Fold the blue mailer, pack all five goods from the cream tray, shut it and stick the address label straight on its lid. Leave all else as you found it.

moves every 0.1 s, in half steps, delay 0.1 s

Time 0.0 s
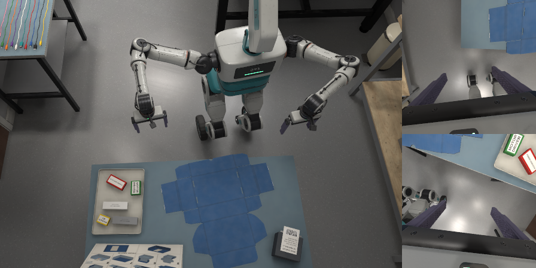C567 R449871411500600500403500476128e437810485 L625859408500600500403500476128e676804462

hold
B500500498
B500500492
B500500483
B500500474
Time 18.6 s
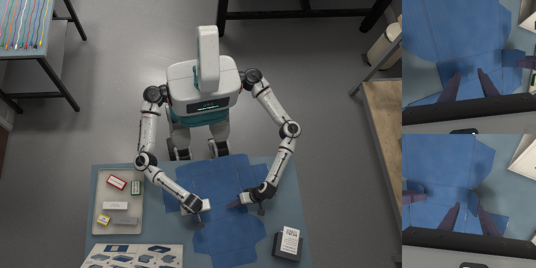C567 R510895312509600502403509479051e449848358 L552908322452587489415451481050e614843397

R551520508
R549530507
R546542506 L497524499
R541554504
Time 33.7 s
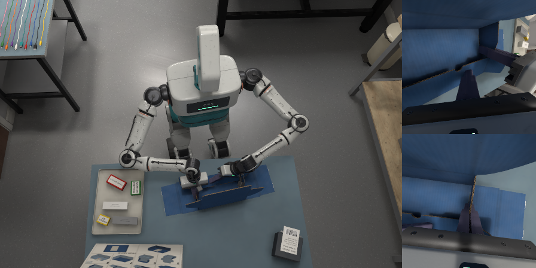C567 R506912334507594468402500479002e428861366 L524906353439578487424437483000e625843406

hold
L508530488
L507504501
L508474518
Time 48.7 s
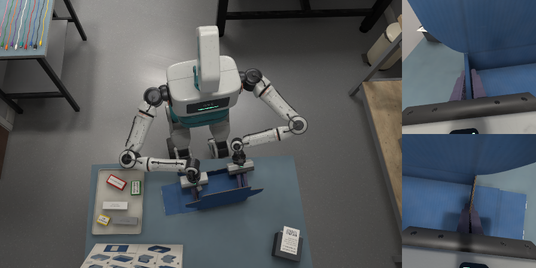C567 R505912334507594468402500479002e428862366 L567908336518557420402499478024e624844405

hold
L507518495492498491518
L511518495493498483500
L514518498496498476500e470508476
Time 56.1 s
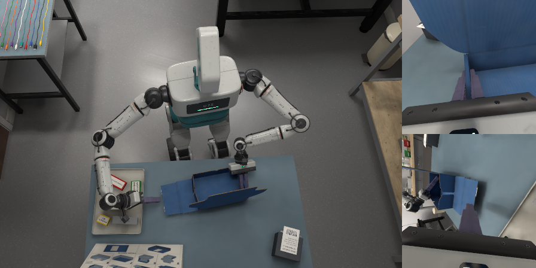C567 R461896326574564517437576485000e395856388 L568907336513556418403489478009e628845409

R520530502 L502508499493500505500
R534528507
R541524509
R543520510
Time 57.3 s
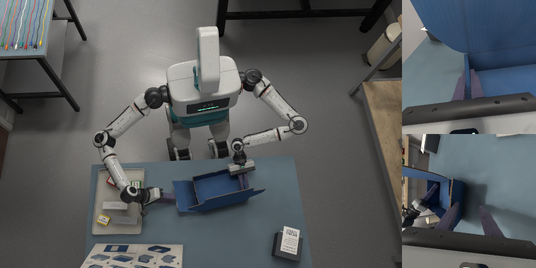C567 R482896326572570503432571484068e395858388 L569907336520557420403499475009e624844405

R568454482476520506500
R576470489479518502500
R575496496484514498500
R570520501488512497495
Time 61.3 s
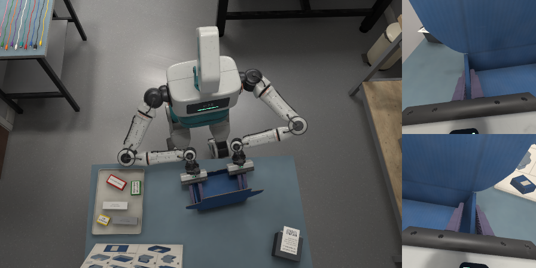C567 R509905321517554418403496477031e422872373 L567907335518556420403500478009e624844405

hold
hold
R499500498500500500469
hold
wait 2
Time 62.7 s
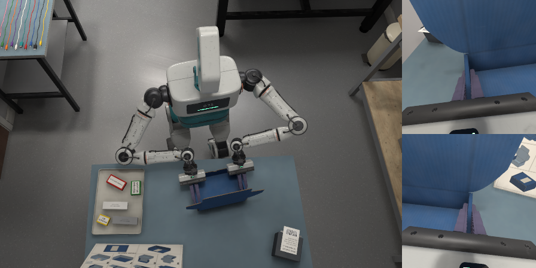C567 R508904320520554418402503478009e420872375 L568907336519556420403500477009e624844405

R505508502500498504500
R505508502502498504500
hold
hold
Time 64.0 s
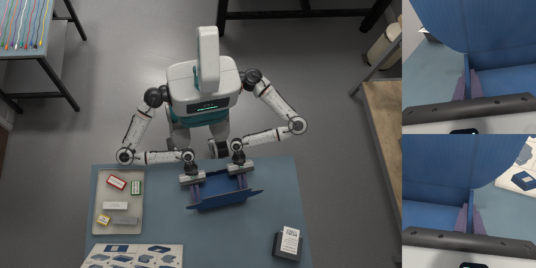C567 R508907320519555419403500478010e420872374 L568907336519556420403500477009e624844405

R505528502
R504526500496498500514
hold
hold
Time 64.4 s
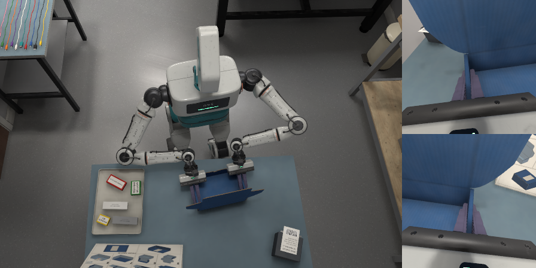C567 R508908321518557420403499478010e421872374 L568907336519556420403500477009e624844405

hold
R501520497491502499518
R497520497488502507500
R493518494487502516500
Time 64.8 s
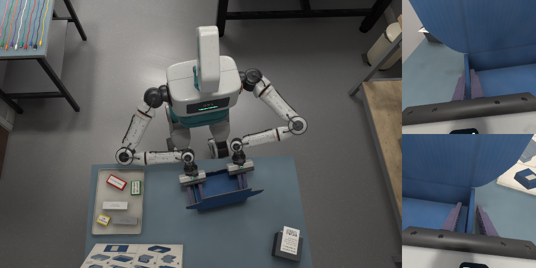C567 R508908321520558421403500476042e420871374 L568907336519556420403500477009e624844405

R489518494484502524500
R489516494483502527500
R491518495486504519500
hold
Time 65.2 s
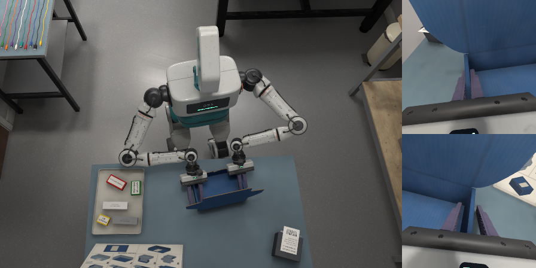C567 R506908320510557419405482475042e424871372 L568907336519556420403500477009e624844405

hold
R504504498492504492500e498504501 L502508499496500500527
R506490499495504483497 L502502499496500500531
R510470502496504476500 L501474502500500500500
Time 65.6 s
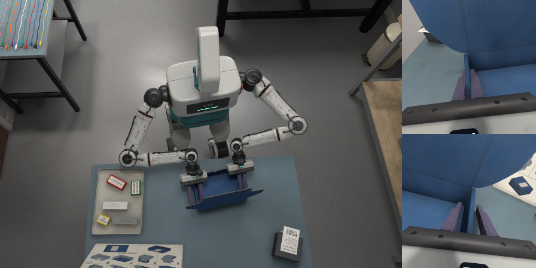C567 R507908320512557418404485476042e424871372 L568907336519556420403500477009e624844405

R510456509507502475500 L501444506507500501500
R502452519520500487500 L497436519519500503500
R496452530530500500500e496482491 L494446533531500506500e510440509
R492454536534500507500e516458471 L494450542536500508500e511438511
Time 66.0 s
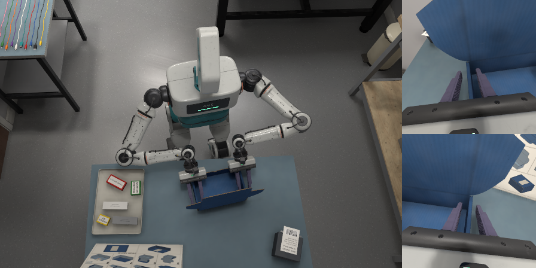C567 R508900323518560422403500477039e421869372 L567898338518563424403500477040e626837406

R491456539534500509500 L497450543536500508500e508446514
R483456536534500509500 L508456544536500508500e514458522
R475460533536500508500e505452481 L521460543536498508500
R464464528536500508500e487438486 L528464545538500508500
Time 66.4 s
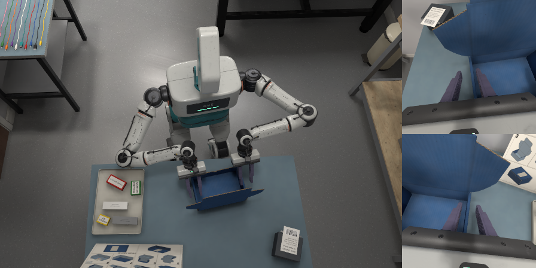C567 R505889331514578440403500477039e424860367 L567887347513582444403500477040e629825410

R454466524534500509540e473428494 L533466542536502508460
R443470520534502509540e467428503 L536472534528508510500
R435474517534504507540e460432513 L536480524520518511500
R420476512527510506540e447446525 L535488516513526514500
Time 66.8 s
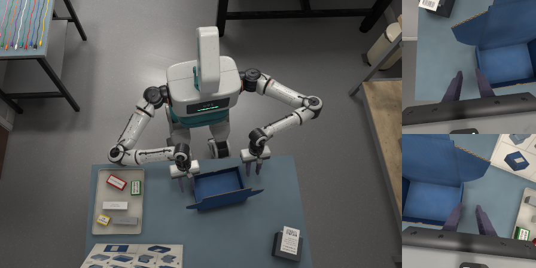C567 R494881337508593465403500478039e419845365 L575879357504595468402498482026e634821418

R407478505519516503540e438458538 L533492510506532515500
R400482499516518502540e433470546 L534492507502534514500
R397484498516518502540 L535494507504534514500
R396486497512518502534 L535494507504534515500
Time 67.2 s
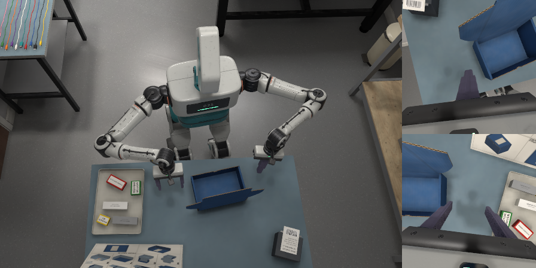C567 R476877338504597477401501487094e405835373 L582877359488595473401489503000e642825430

R398486496505520502500 L534494507504534515500
R398486496503520501500 L534492509502534514500
R398486496501518502500 L536492508502534514500
R399484498501518502500 L536492508504534514500
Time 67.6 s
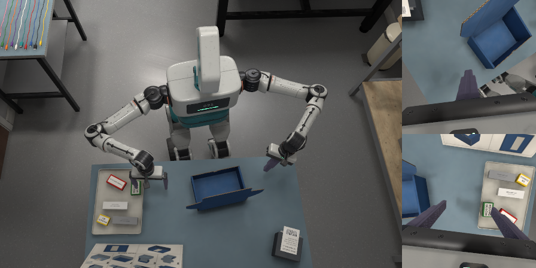C567 R450873337500599483400501504128e393834385 L590875361469593482408475531000e645828438

R399484498501518502500 L533494510504532514500
R398484496499518503500 L520496507501520508500
R398486496499518503500
R399486498500518500500 L500500500
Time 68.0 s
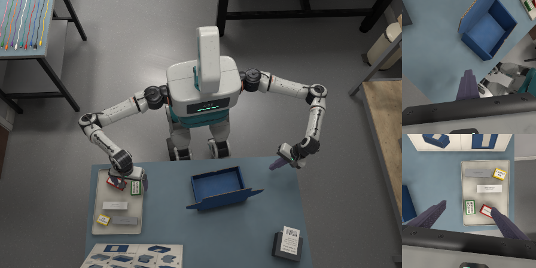C567 R430870336498599483401500515128e385834398 L596874363458590490418467547000e646830439

R405486497500518500500
R441490499
hold
R499500498
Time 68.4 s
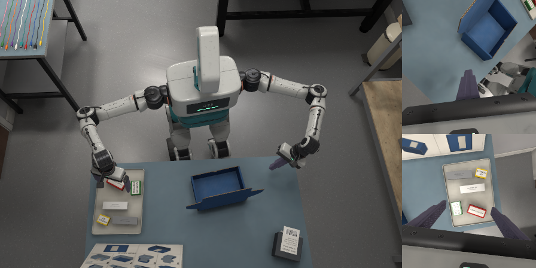C567 R412867336496599484404501526128e381833406 L596874363458590490418467547000e646830439

hold
hold
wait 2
R501500502
L501500502
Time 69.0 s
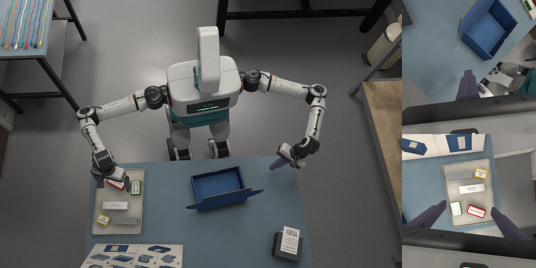C567 R411867336496598483404500526128e381833406 L596874363459590490418467547000e646830439

R500500500500502500500
hold
hold
R498508494500516500460
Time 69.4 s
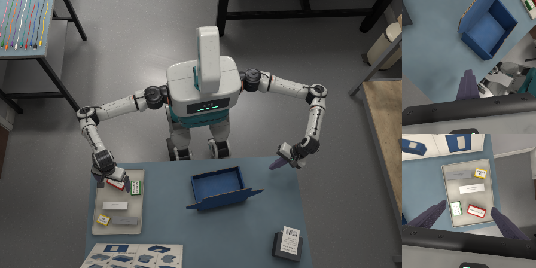C567 R411867336495598483404500527128e381833406 L596874363459590490418467547000e646830439

R494518487500532500460
R493522483500536500460
R493522483500536500460
R494522485500538500460
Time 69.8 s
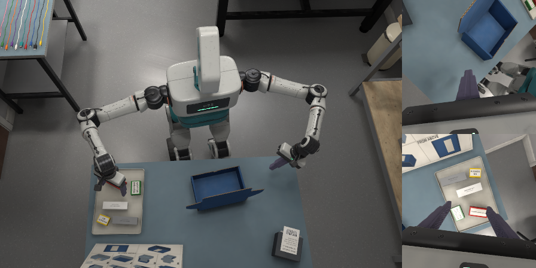C567 R410870333492599485412500548090e382833404 L596874363459590490418468547000e646830439

R494522485500538500472
R494522485500536500500
R494520485500536500500
R494520485500538500500
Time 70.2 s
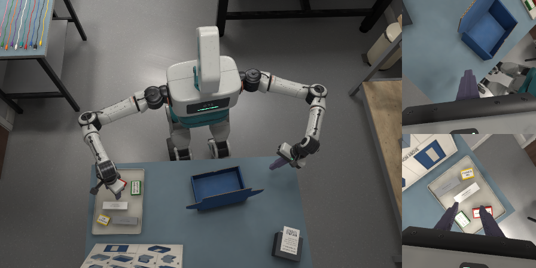C567 R409875330488599488430500571060e384835400 L596874363459591490418468547000e646830439

R494522485501538502500e508498483 Le498500501
R494522485498536501500
R494520485498536501500
R494522485500536500500
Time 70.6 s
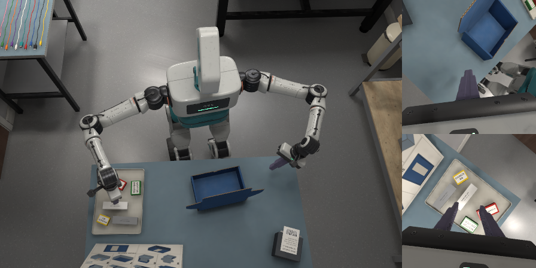C567 R407880326485598492453500588060e386835397 L596874363459591490418468547000e646830439

R496522485500536500500
R496522486500538500500
R494520485500538500500
R494520485498536501500
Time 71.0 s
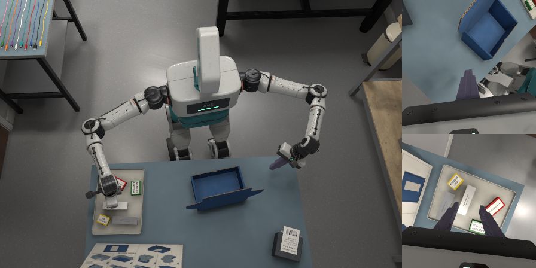C567 R407884323483599497477499597060e388836392 L596874363459591490418468547000e646830439

R496520486498534501500
R499512492500520500500
R498504496500506500500
hold
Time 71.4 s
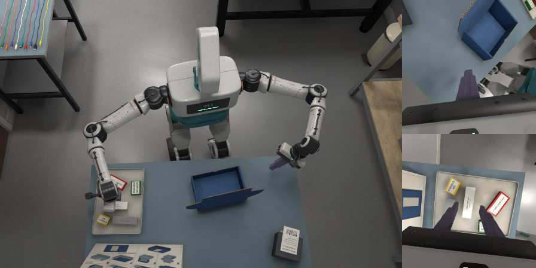C567 R406888321483599501500499600060e391838389 L596874363459591490418468547000e646830439

hold
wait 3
R498498501
hold
hold
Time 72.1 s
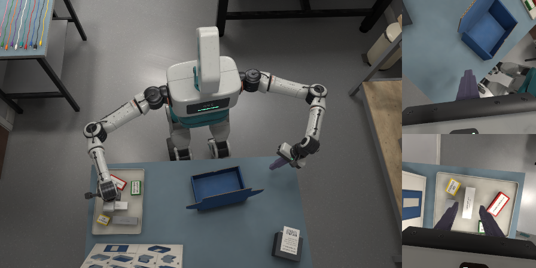C567 R405888321483598500500500600060e391838389 L596874363459590490418467547000e646830439

hold
R500530500
R499560498
R499568498
R499562498
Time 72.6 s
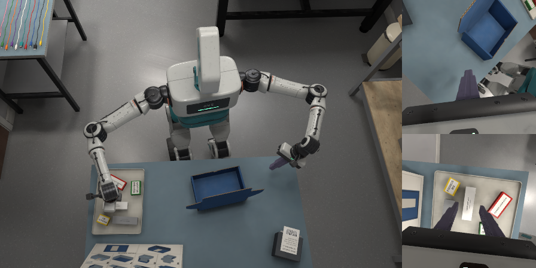C567 R405895321483598500500500600060e390839390 L596874363459590490418467547000e646830439

R500556500
R500550500
R502542499
R502532499
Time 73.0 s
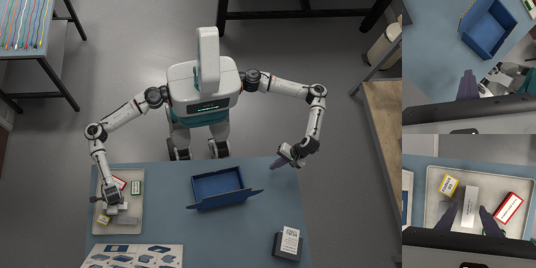C567 R405907320482598501500499600060e390842390 L596874363459590490418467547000e646830439

R500518500
hold
hold
R500498500500500500460
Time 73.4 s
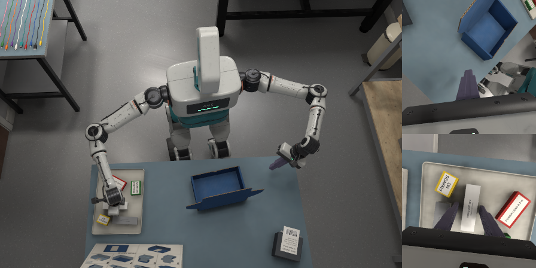C567 R405912320483598500500500600060e390843390 L596874363459590490418467547000e646830439

R500500500500500500460
R500500500500500500460
R500500500500500500460
R500500500500500500463
hold
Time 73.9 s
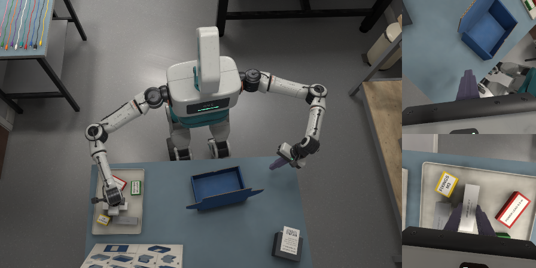C567 R405912320483598500500500600035e390843390 L596874363459590490418467547000e646830439

R500492500
R500458500
R500420500e497472499
R503404503e500470496
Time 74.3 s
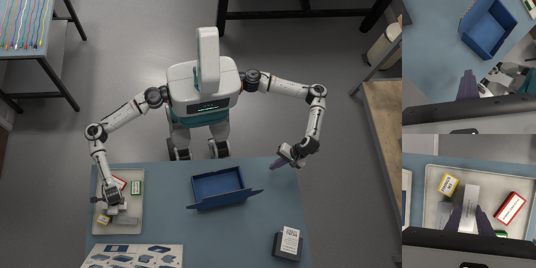C567 R405908320483598500500500600035e390843390 L596874363459591490418467547000e646830439

R512408502500498500500
R528426503500488500500
R544448507501478502500
R560470509501470502500
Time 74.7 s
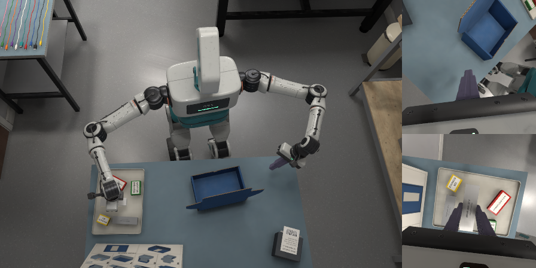C567 R409887321483598498494501600035e391837389 L596874363459591490418467547000e646830439

R571488509502466499500
R576498509502464499500
R576500511500464500500
R579500512499464498500
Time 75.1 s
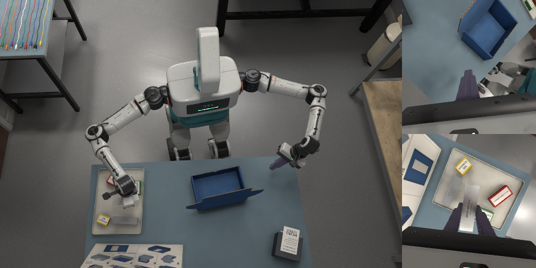C567 R425885323483598494468500595035e393837386 L596874363459591490418468547000e646830439

R579502512501464497500
R581502511502464499500
R581502511500464500500e524500475
R579502512500464500500e526496474
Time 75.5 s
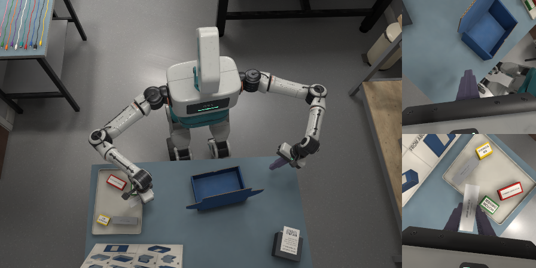C567 R441885326485598491446500584035e397838381 L596874363459591490418468547000e646830439

R577502513502464499500 L500500500
R579500512502464499500
R581500511499462498500e532494473
R579500512499462498500e534480472
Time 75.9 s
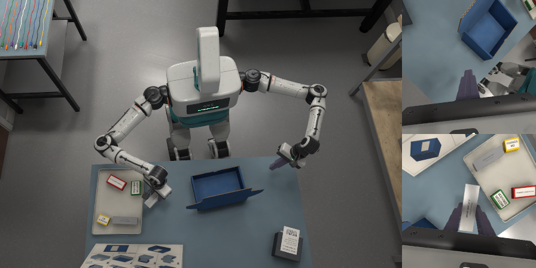C567 R458885328488598487425499566035e404838374 L596874363459591490418467547000e646830439

R578500510500464500500
R578500510500464500500
R579500512501464497500
R579502512501464497500
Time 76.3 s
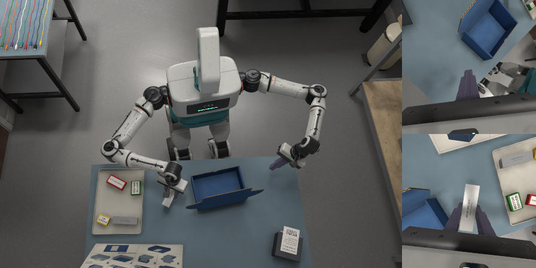C567 R478885331493598484408499538035e413836368 L596874363459591490418467547000e646830439

R579502512500464500500
R579500512500464500500
R578500510499464498500e550492479
R578500510499464498500
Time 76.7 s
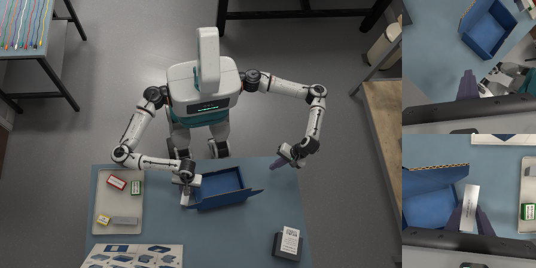C567 R496886334498599483401500511035e425837362 L596874363459591490418468547000e645830439

R579500512500464500500
R579500512500464500500
R574502510499466498500
R544500507499478498500
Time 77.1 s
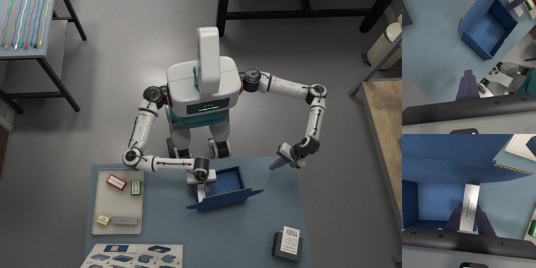C567 R513886336502599484401499483035e438835358 L596874363459591490418468547000e645830439

R514500503
hold
hold
R500534500
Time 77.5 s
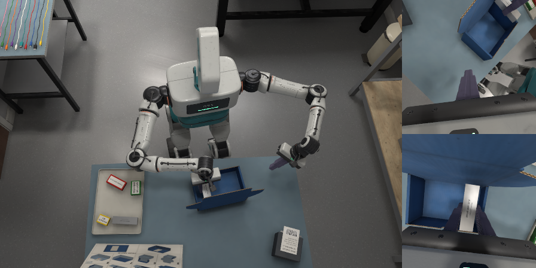C567 R517886337504599483403500477035e442836357 L596874363459591490418468547000e645830439

R500568500
R498580501
R498576501
R500564500
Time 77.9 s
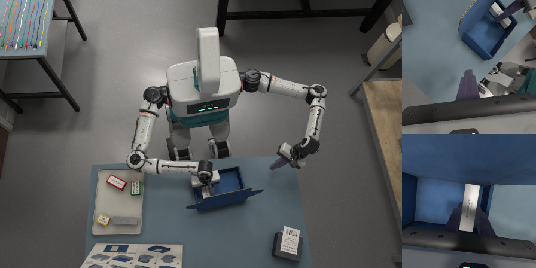C567 R517898337504599484403500477035e441842358 L596874363459590490418467547000e646830439

R500548500e499516503
R500536500
R500530500500500500510
R500518500500500500509
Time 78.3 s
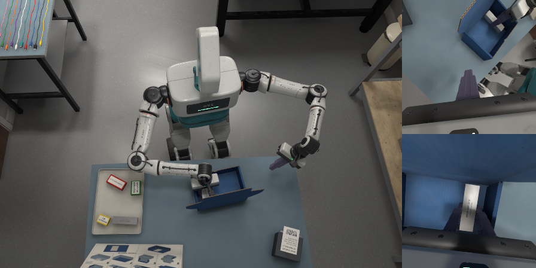C567 R517910337504599483403500477035e440847359 L596874363459590490418467547000e646830439

hold
hold
hold
hold
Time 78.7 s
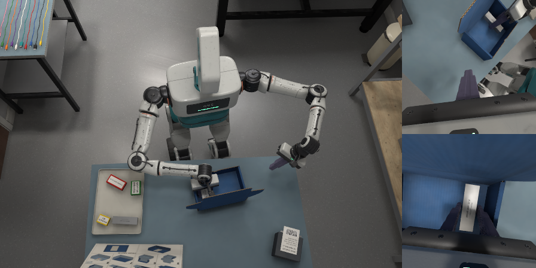C567 R517912337504599484403500477044e440848359 L596874363459590490418467547000e646830439

R500496500
R500472500
R500442500
R500420500
R498410501500498500540
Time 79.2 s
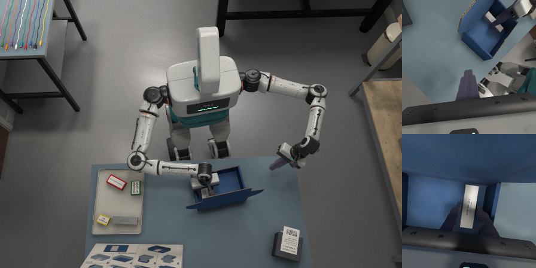C567 R517908337504599483403500477044e440845358 L596874363459590490418467547000e646830439

R486416502500494500540
R468430503500488500540e471460504
R450458504500478500540
R434486504500470500540
